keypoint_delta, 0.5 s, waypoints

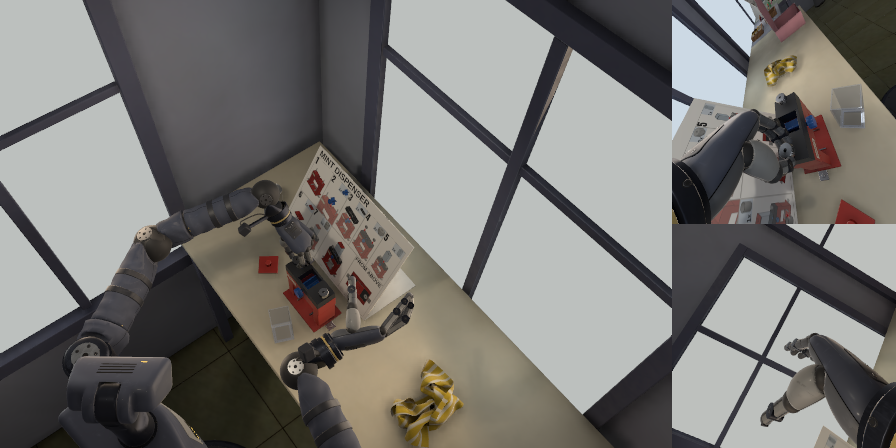R 86 1134 568, 31 -23 92, 95 0 -32, 96, tips 15 -12 123, 21 106 124, 4 106 125, -13 107 122, -28 104 102. L -109 1513 854, 0 100 0, -77 0 64, 18, tips 15 -31 124, 24 -64 125, 6 -64 125, -10 -42 56, -22 -41 51. Base. Camera 1686, 0 84 54, 100 0 0

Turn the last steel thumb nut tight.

R500500499500499499500499500 L499500498506500511496500490t500502500i500498500m500498500r500501500l500500500 B500500500
